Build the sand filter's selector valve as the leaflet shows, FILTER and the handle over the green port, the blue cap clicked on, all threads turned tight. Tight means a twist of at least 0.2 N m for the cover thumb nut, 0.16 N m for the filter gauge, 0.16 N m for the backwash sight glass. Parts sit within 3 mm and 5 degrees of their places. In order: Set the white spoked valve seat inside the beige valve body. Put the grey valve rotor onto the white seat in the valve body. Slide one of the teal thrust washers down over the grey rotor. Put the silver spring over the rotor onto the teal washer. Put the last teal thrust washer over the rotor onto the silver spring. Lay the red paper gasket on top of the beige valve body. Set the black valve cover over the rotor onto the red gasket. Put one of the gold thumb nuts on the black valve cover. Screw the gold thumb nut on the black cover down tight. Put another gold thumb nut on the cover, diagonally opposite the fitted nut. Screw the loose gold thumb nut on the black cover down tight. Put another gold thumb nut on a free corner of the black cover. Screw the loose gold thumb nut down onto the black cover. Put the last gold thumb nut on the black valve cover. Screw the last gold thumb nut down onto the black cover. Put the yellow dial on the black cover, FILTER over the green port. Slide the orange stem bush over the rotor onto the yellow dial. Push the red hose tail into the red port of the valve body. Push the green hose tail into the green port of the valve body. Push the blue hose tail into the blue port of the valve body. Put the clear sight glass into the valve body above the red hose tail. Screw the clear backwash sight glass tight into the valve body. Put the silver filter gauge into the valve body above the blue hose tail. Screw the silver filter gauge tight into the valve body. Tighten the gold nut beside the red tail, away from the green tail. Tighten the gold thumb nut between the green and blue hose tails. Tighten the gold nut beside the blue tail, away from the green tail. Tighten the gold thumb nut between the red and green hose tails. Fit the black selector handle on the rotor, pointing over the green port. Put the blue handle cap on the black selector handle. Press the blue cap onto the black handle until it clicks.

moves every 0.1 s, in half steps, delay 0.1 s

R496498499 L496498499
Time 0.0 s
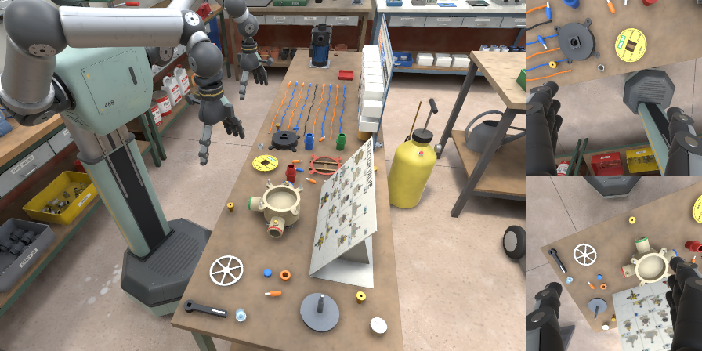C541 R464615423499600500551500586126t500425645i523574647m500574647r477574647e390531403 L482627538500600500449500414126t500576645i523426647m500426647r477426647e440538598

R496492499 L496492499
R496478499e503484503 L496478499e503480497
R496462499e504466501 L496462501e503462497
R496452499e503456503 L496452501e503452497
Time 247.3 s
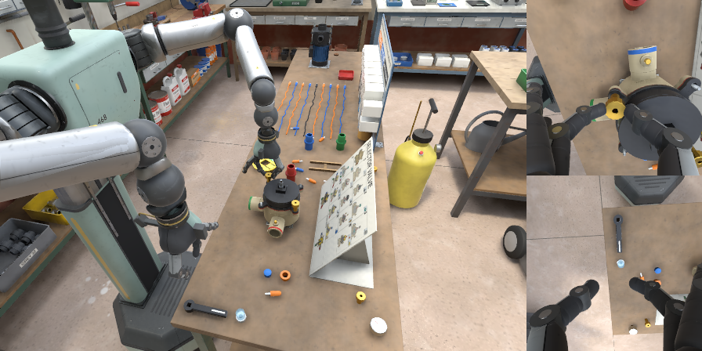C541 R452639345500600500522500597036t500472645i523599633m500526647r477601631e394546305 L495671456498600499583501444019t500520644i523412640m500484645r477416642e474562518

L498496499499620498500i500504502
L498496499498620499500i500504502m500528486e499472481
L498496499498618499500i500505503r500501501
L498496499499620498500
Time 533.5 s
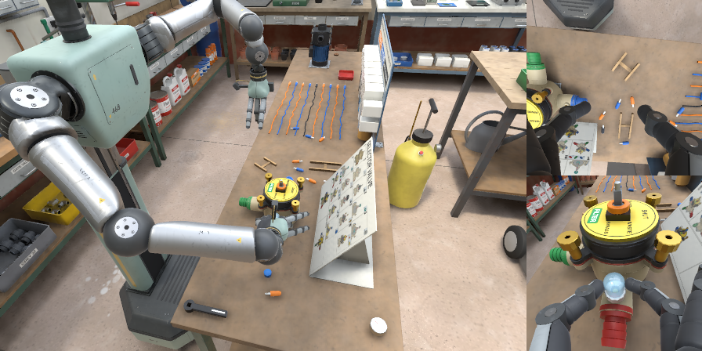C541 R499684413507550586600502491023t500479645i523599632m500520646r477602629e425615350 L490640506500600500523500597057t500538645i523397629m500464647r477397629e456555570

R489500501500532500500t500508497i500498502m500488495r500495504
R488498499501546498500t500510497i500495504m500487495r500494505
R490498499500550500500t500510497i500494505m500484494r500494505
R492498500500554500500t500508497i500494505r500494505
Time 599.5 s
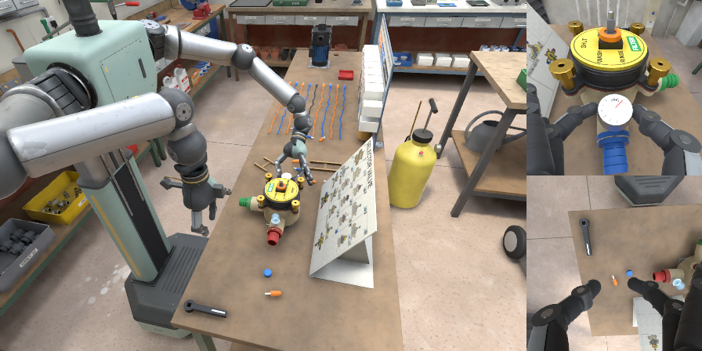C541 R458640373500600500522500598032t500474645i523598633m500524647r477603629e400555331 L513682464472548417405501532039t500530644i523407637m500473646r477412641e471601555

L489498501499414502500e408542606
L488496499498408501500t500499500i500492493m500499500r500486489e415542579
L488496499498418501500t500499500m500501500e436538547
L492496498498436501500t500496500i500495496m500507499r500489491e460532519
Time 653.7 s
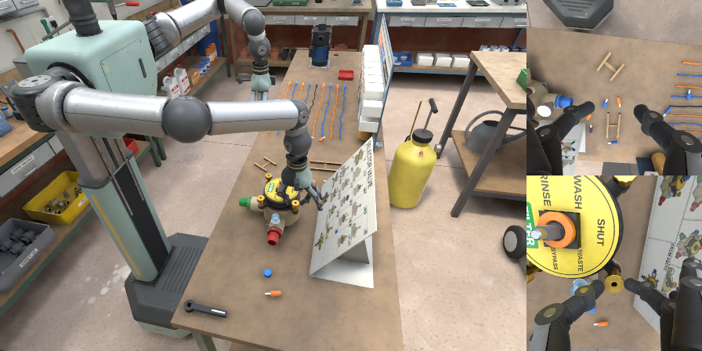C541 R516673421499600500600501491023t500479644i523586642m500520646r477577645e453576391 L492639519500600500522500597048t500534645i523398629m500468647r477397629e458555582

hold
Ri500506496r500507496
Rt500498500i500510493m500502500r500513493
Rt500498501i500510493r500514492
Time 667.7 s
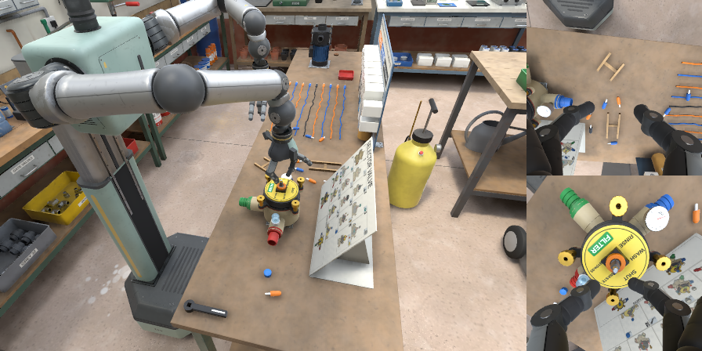C541 R506659439499600500574501567033t500474645i523603629m500524647r477602629e453559393 L492639520500600500522500597048t500534645i523398629m500468647r477397629e458554582

R452516572500442500500
R460520560500452500500
R470526544502466501500
R481530526502482501500
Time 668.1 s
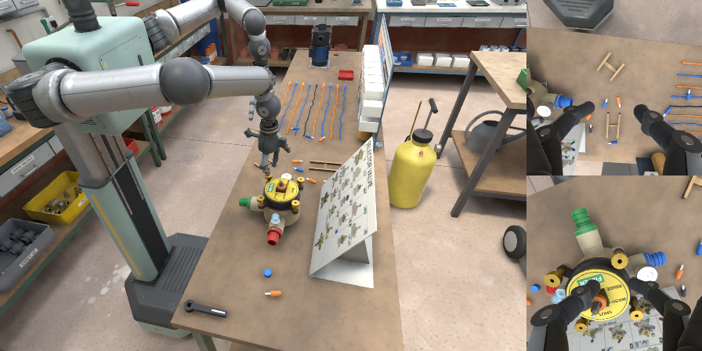C541 R497663454499600500543501590033t500474645i523603629m500525647r477602629e454559401 L492639520500600500522500597048t500534645i523398629m500468647r477397629e458554582

R491530510
R498524499500498500500
hold
hold
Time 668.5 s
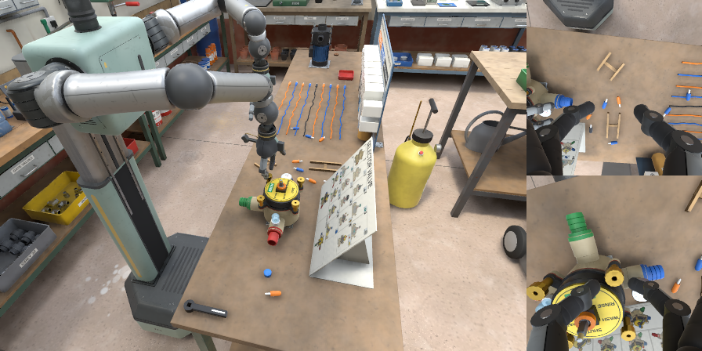C541 R495669457499600500537501593033t500474645i523603629m500525647r477602629e455563403 L492639519500600500522500597048t500534645i523398629m500468647r477397629e459554582

hold
hold
hold
R499498498
hold
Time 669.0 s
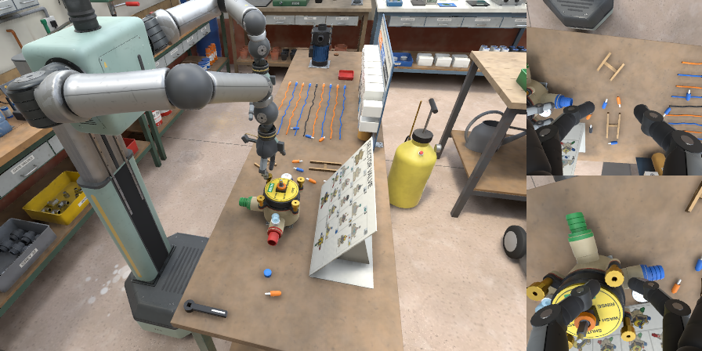C541 R495669457499600500537501593033t500474645i523603629m500525647r477602629e455563403 L492639520500600500522500597048t500534645i523398629m500468647r477397629e458554582

hold
hold
R496514499t500501500m500499500 Le501508496
R494526500t500506498i500498502m500490497r500498502
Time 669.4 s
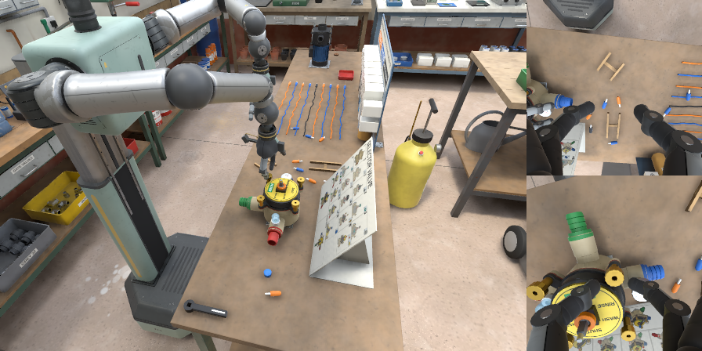C541 R495669457499600500537501593033t500474645i523603629m500524647r477602629e455563403 L492639520500600500522500597048t500534645i523398629m500468647r477397629e458554582

R494520500t500501500i500500501m500499500r500501500
R498504499t500504500m500497500
Rt500503501m500503501
hold
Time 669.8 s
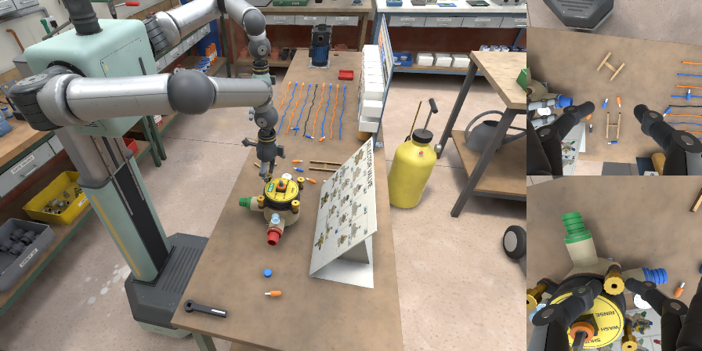C541 R495673457499600500537501593027t500476644i523602630m500521646r477603629e455567404 L492639520500600500522500597048t500534645i523398629m500468647r477397629e458554582

Rt500504500i500501499
Rt500507498i500501499m500488497r500500499
Rt500518493i500498501m500471488r500498502
Rt500527486i500495504m500459477r500495504
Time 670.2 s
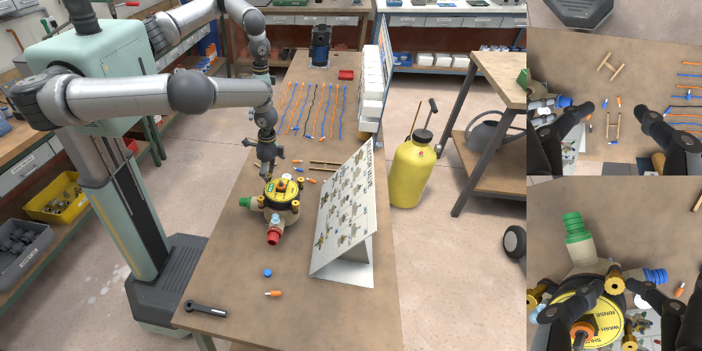C541 R495673457499600500537501593022t500480645i523601631m500519646r477600631e455567404 L492639519500600500522500597048t500534645i523398629m500468647r477397629e458554582

Rt500528485i500493505m500460475r500494505
R496498499500504500500t500529485i500495504m500459475r500493505
R496496499500522500500i500497502r500494505
R498496499500540500500i500499501r500494504
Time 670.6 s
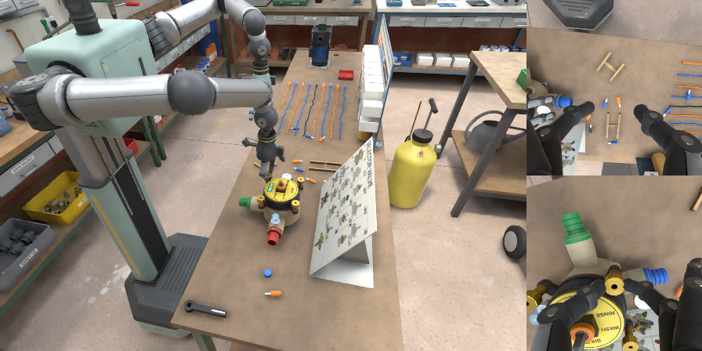C541 R495673457499600500540501592018t500481644i523590639m500517645r477593637e455567404 L492639519500600500522500597048t500534645i523398629m500468647r477397629e458555582

R498496499500548500500i500499501r500494504
R498496499501546498500i500498501
R498496499501530498500
R498496499500510500500i500499500r500497501
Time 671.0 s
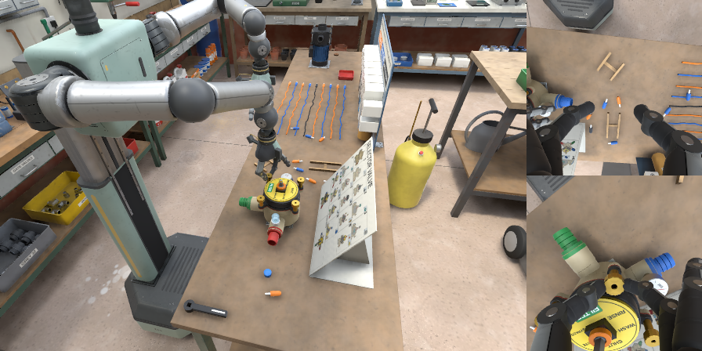C541 R495673457499600500568501574018t500481644i523588641m500517645r477587641e455570402 L492639519500600500522500597048t500534645i523398629m500468647r477397629e458555582

hold
Rr500498501
R498496499500502500500r500495502
R498496499500520500500
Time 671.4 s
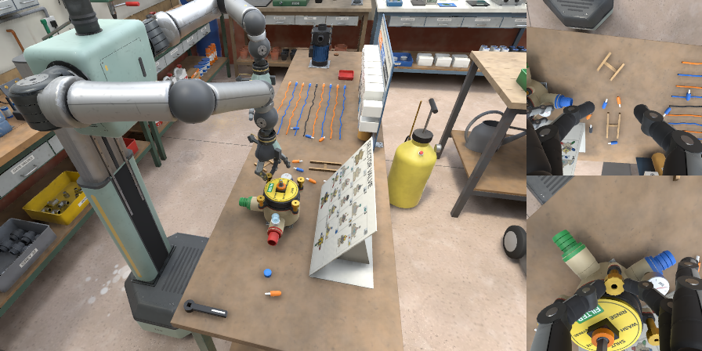C541 R495673457499600500569501572018t500481644i523584643m500517645r477585642e455571402 L492639519500600500522500597048t500534645i523398629m500468647r477397629e458555582

R498496499500538500500
R498496499500546500500r500496502e501510502
R498496499500546500500e500496506
R498496499500530500500
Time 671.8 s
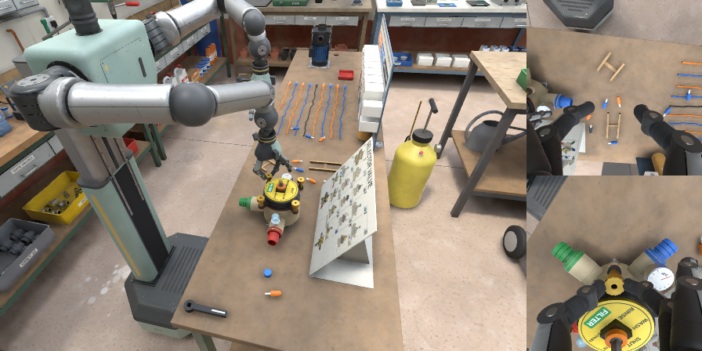C541 R495673457498600500586501551018t500481644i523584643m500517645r477579645e455572402 L492639519500600500522500597048t500534645i523398629m500468647r477397629e458555582

hold
hold
R498496499501520498500
R498496499501540498500
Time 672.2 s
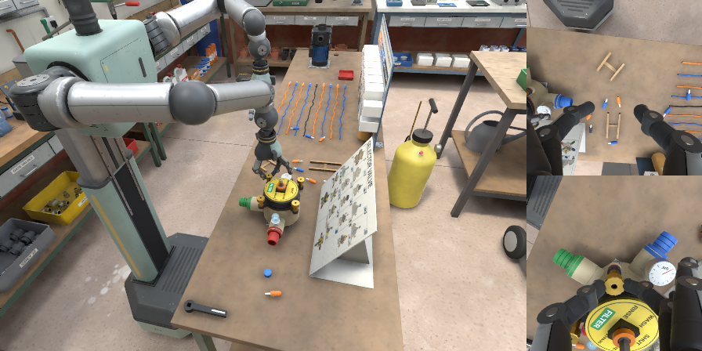C541 R495673457499600500591501542018t500481644i523584643m500517645r477577645e455572402 L492639519500600500522500597048t500534645i523398629m500468647r477397629e458555582

R498496499500546500500
R498496499500544500500
R498496499500528500500
hold
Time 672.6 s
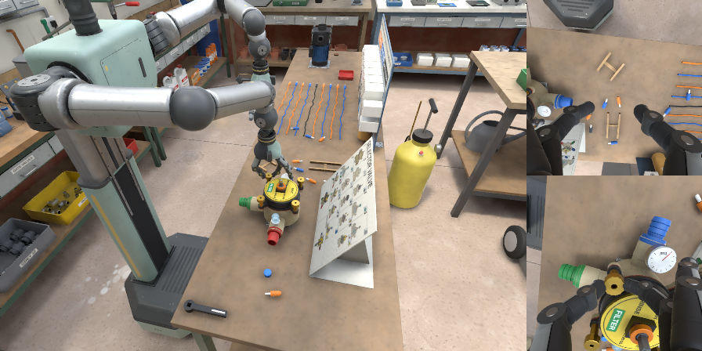C541 R495673457499600500599501511018t500481644i523584643m500517645r477577645e455575401 L492639519500600500522500597048t500534645i523398629m500468647r477397629e458555582

hold
R498496499500498500500t500522490i500504497m500468483
R498494499t500508497i500502499m500488496
R498494499500496500500t500499500i500501500m500500501
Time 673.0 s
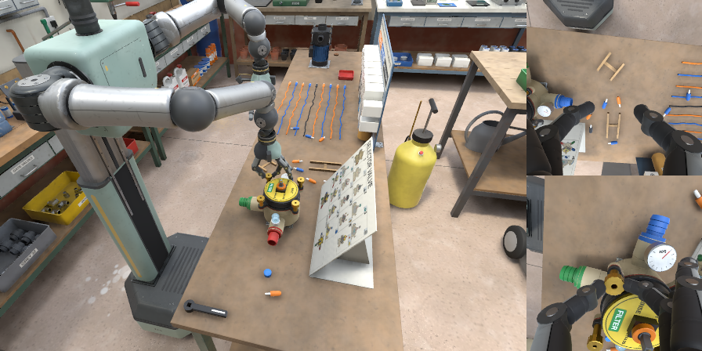C541 R495673457499600500599501510018t500481644i523583644m500517645r477577645e455575401 L492639519500600500522500597048t500534645i523398629m500468647r477397629e458555582

R498494499m500501500
R496494499500498500500e500490506
R496494499500498500500t500500499m500500499e504482509
Rt500498500i500503498m500503500r500505498e502492507
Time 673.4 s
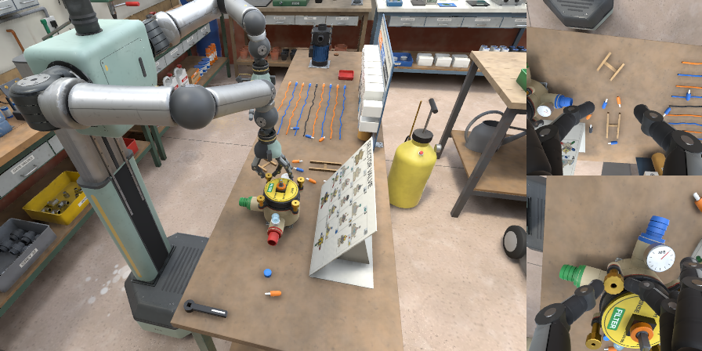C541 R495672457499600500599501512023t500479645i523584643m500519646r477577645e455574401 L492639520500600500522500597048t500534645i523398629m500468647r477397629e458555582

Rt500497500m500504500
Rt500497500m500503500r500504498
Ri500507496m500502500r500508495
Rt500498500i500511492m500501500r500512492
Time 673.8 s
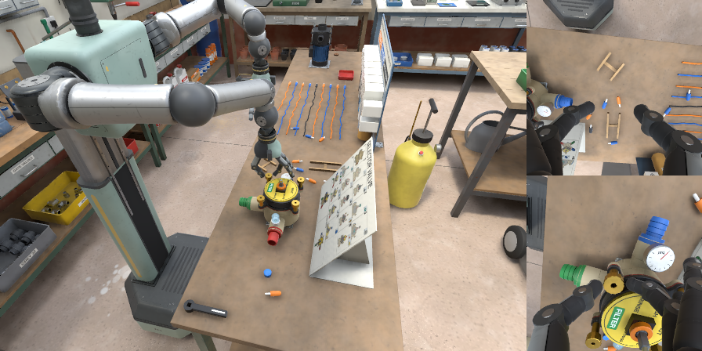C541 R495672457499600500599501512028t500476644i523586641m500522646r477582644e455572402 L492639520500600500522500597048t500534645i523398629m500468647r477397629e458555582

Ri500511492m500502500r500513492
R496500499i500509493r500512492
Rt500499501i500507494m500501501r500509493
Ri500505495r500508494
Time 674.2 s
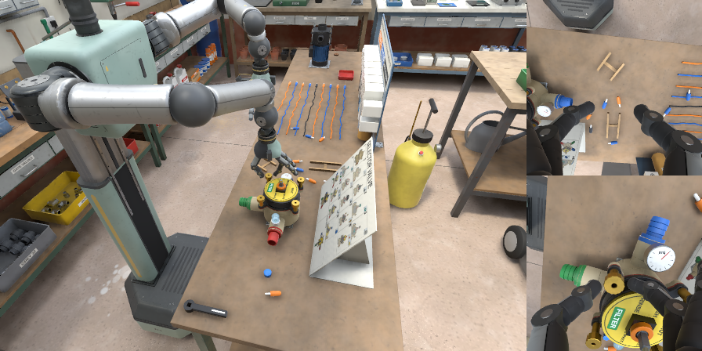C541 R495673457499600500599501512031t500475644i523598633m500524646r477596635e455573402 L492639520500600500522500597048t500534645i523398629m500468647r477397629e458555582

hold
R497498497i500502498
Rr500501499
R497496497500478500500
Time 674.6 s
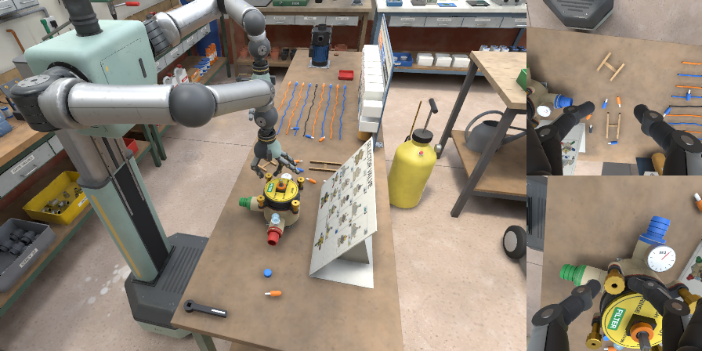C541 R495673457499600500599501512032t500474645i523602629m500524647r477602629e455573401 L492639520500600500522500597048t500534645i523398629m500468647r477397629e458555582

R496494499500442500500
R496494499500416500500e500474515
R497496497500408500500
R497496497500406500500
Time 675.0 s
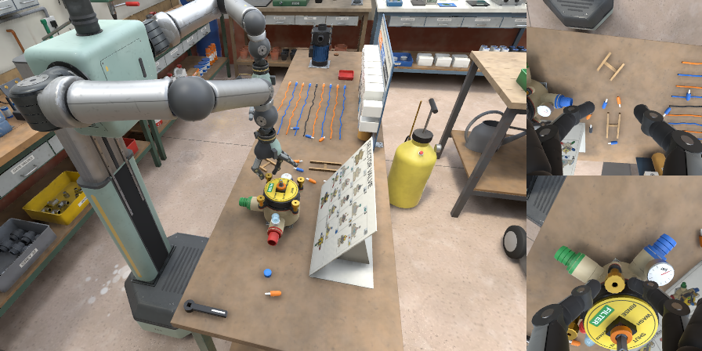C541 R495672457499600500584501555032t500474645i523602629m500524647r477602629e455569402 L492639519500600500522500597048t500534645i523398629m500468647r477397629e458555582

R497498497500406500500e500472516
R498500499502426501500t500501500m500499500
R498506499502464501500
R496510499t500504500m500496500
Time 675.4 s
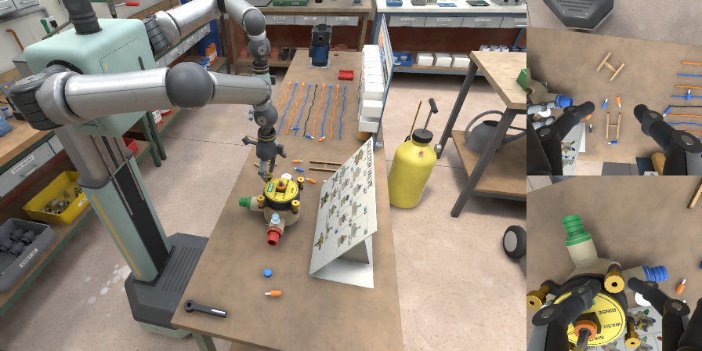C541 R495672457499600500539501592032t500474645i523602629m500524647r477603629e455564405 L492639520500600500522500597048t500534645i523398629m500468647r477397629e458554582

R497504497t500506500m500494500
hold
Rt500502499m500498499
Rt500512495i500498502m500481492r500497503
Rt500522490i500496504m500466482r500494505
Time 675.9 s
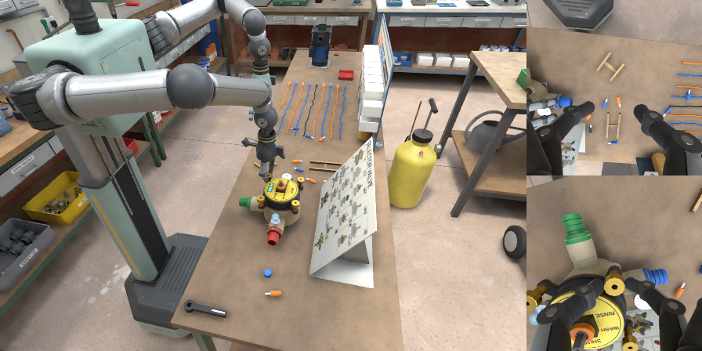C541 R495673457498600500538500593024t500478645i523602629m500521647r477603629e455564405 L492639519500600500522500597048t500534645i523398629m500468647r477397629e458554582

R497498497500510500500t500529485i500494505m500458474
R499496498501530498500i500494505m500458474r500494505
R499496498499546498500t500528485i500494505m500458474r500494505
R501496496498552499500t500528486i500494505r500493505
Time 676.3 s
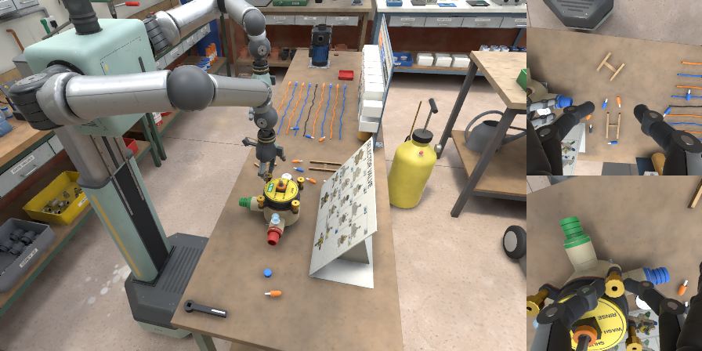C541 R495674457499600500546500589019t500481644i523597634m500518646r477597634e455565404 L492639520500600500522500597048t500534645i523398629m500468647r477397629e458554582

R499496496500540500500i500493505r500493505
Rt500522490i500493505m500465481r500495504
R497496497500504500500r500494503
Rt500524489i500496503m500462478r500497502
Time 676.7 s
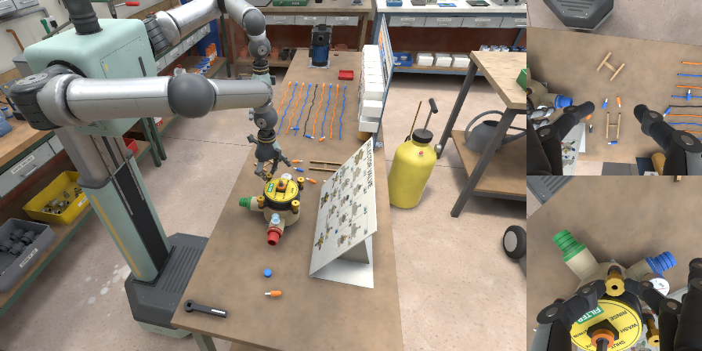C541 R495673457499600500568501573018t500482644i523590639m500518646r477590639e455568403 L492639520500600500522500597048t500534645i523398629m500468647r477397629e458554582

Rt500527486i500498501m500458474r500499500
R499496498500512500500i500500499r500504497
R499496498500532500500
R497496497500546500500e499508502
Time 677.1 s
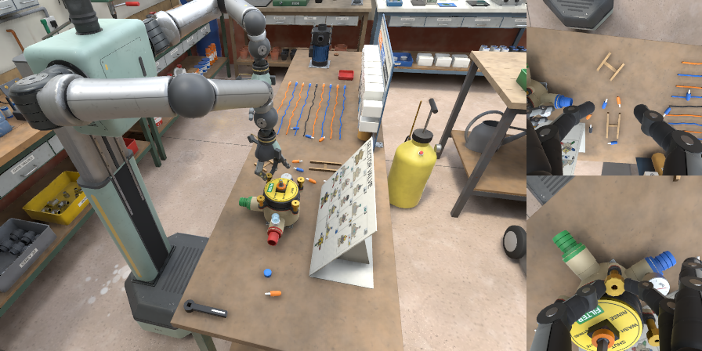C541 R495673457499600500571501571018t500482644i523585642m500517646r477584643e455568403 L492639520500600500522500597048t500534645i523398629m500468647r477397629e458554582

R497496497498548499500
R496496499498538499500
R496496499500520500500
hold
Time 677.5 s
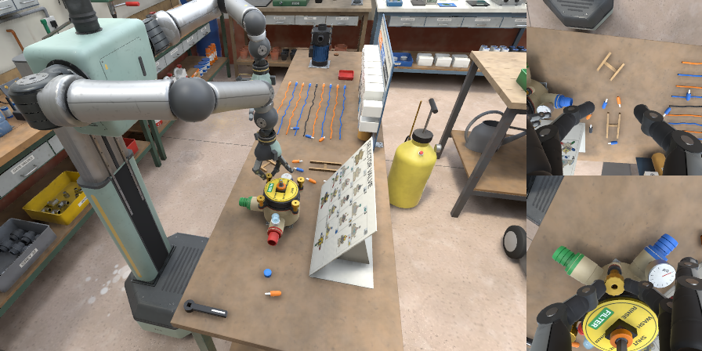C541 R495673457499600500589501546018t500482644i523583643m500517646r477584643e455570402 L492639520500600500522500597048t500534645i523398629m500468647r477397629e458554582

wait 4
R496494499
hold
hold
R496494499500520500500
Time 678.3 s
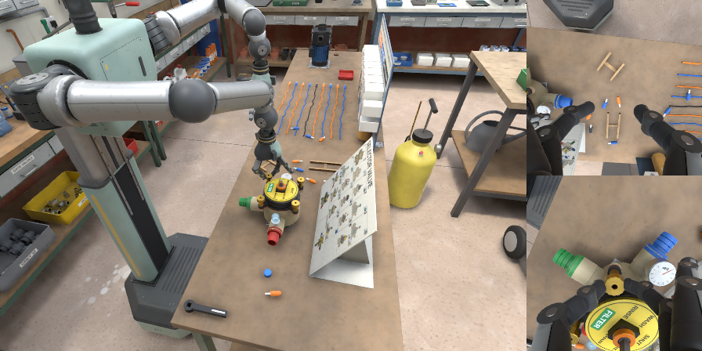C541 R495673457499600500590501544018t500482644i523583643m500517646r477584643e455571402 L492639519500600500522500597048t500534645i523398629m500468647r477397629e458554582

R496494499500540500500
R498494499500548500500
R499494498500544500500
R497494497500528500500
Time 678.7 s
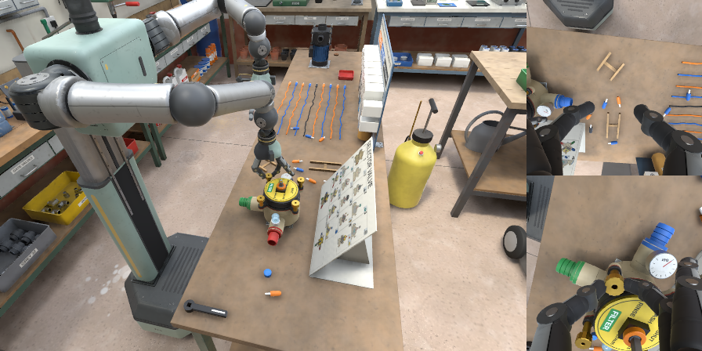C541 R495673457499600500597501522018t500481644i523583643m500517646r477584643e455573402 L492639520500600500522500597048t500534645i523398629m500468647r477397629e458554582

R496496499500512500500
hold
hold
R496494499500500500500t500515494i500503498m500477490r500503498
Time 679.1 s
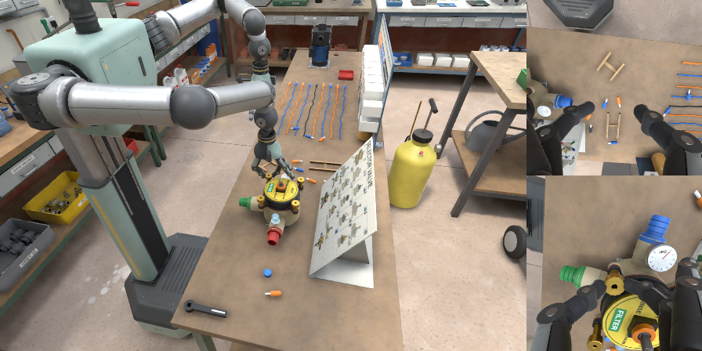C541 R495673457499600500599501510018t500481644i523583643m500517646r477584643e455574401 L492639520500600500522500597048t500534645i523398629m500468647r477397629e458554582

Rt500499500i500501500m500499500r500501500
R498492499500500500500m500501500
R498492499500498500500
Rt500500499
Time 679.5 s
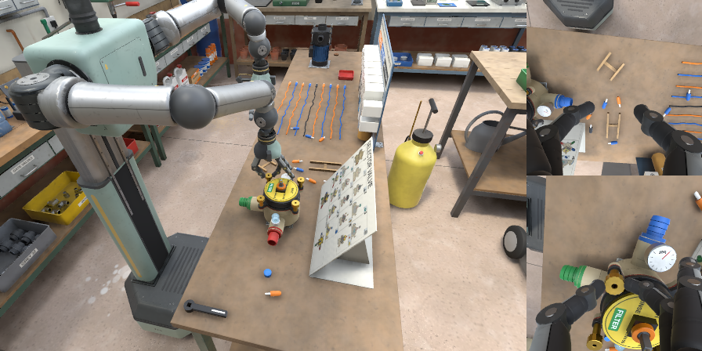C541 R495673457499600500599501511022t500479644i523583644m500519646r477583643e455573401 L492639519500600500522500597048t500534645i523398629m500468647r477397629e458554582

R497498497500498500500t500499500m500501500
R497498497t500496500i500503498m500504500r500503498
Rt500496500m500504500
Rt500497500i500505497r500505497
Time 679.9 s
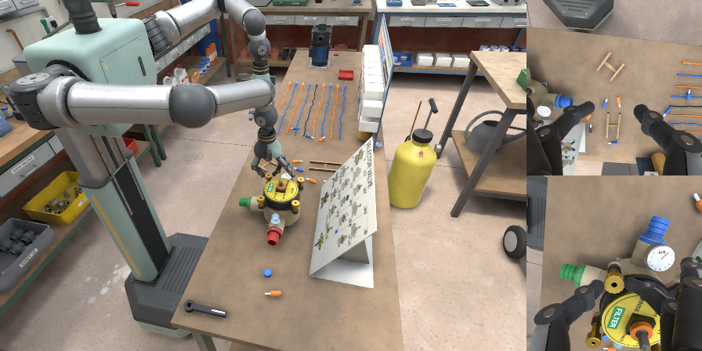C541 R495672457499600500599501513024t500478644i523584643m500521646r477585643e455573401 L492639520500600500522500597048t500534645i523398629m500468647r477397629e458554582

Ri500510493r500510493
Rt500499501i500510493m500501500r500510493
Rt500499501i500510492r500506495
Rr500504497
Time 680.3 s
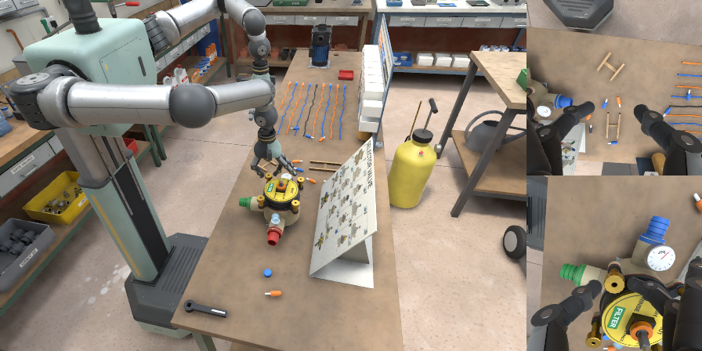C541 R495672457499600500599501513030t500475644i523592638m500524646r477592638e455573401 L492639520500600500522500597048t500534645i523398629m500468647r477397629e458554582

R498500499t500499500i500507494r500505495
Ri500507494r500507494
Ri500507494
Ri500504496r500503498
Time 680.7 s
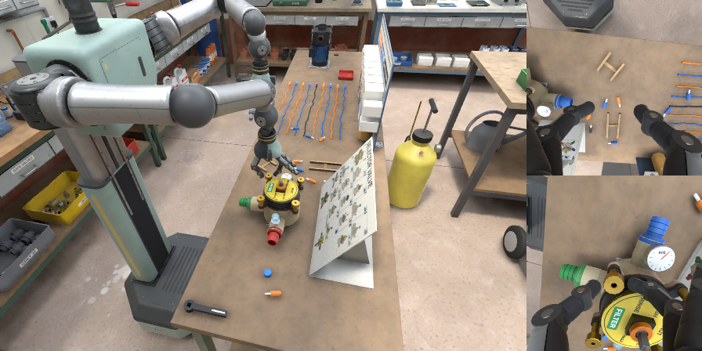C541 R495672457499600500599501513032t500474645i523598633m500524646r477597634e455573401 L492639520500600500522500597048t500534645i523398629m500468647r477397629e458554582

Rr500504496
R497482497e502486501 Lt500496500m500504500
R497454497r500503497e500454500 Lt500495500m500505500
R491430485500496500500e495434486 Lt500495500m500505500
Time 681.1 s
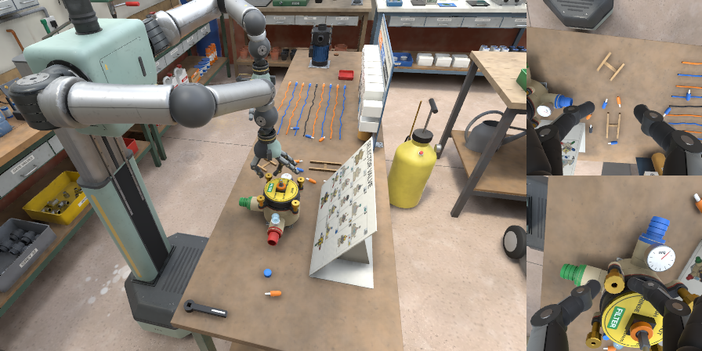C541 R495671457499600500599501513032t500474645i523602630m500524646r477601631e455572401 L492639519500600500522500597047t500533645i523398629m500469647r477397629e458555582

R481420468500490500500e490434466 Lt500497499m500503499
R469432442500480500500e481430446 L503504482500492500500t500491497i500503503m500514496r500503503
R463448420500468500500e473436427 L516510455500476500500t500499500i500499500m500501500r500500501e530478454
R456466406500462500500e468456417 L526518430500462500500t500492498i500502502m500511497r500503502e544462427
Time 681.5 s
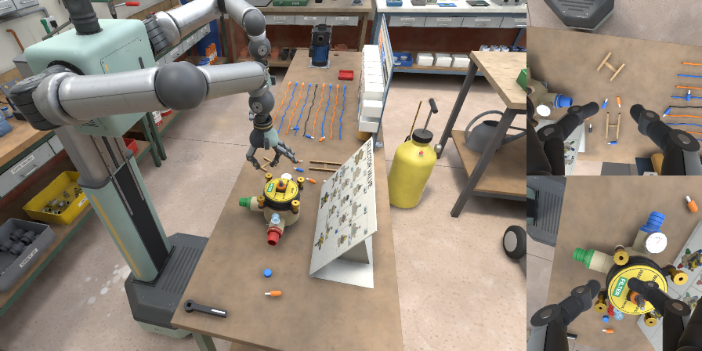C541 R492656451499600500598501521032t500474645i523602629m500524646r477602629e453557393 L492640519500600500520500598035t500528644i523398629m500475646r477397629e459554581

R455476404502460501500e462468414 L536522416500452500500t500501501i500499499m500495502r500499499e548460409
R455480404499460502500 L540526409500448500500r500498498e550482403
R454478405499460502500 L543526408501444498500
R454478407500460500500 L541526407499444498500i500498498
